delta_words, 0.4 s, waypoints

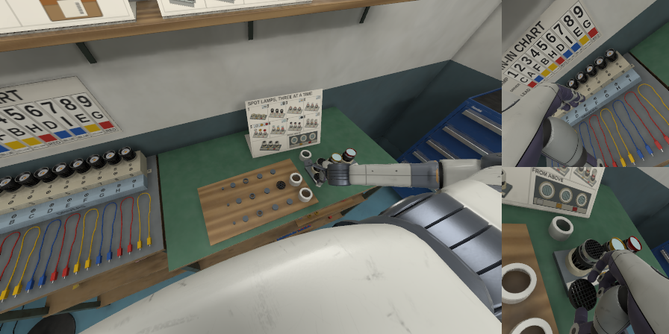R 312 653 396, -4 100 2, 44 0 90, 25, tips 16 20 106, 17 74 108, 7 44 64, -10 42 58, -22 41 52. L -571 345 89, 0 100 0, 37 0 -93, 96, tips 15 12 123, 21 -106 124, 4 -106 125, -13 -107 122, -28 -104 102. Base. Head -22 55. Camera 746, 0 82 57, 100 0 0

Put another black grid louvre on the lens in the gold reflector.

R right 86 up 20 away 90 ccw 2 close 15t500503499i501496499m500500500r500500500l500500500 B500500500 E500500
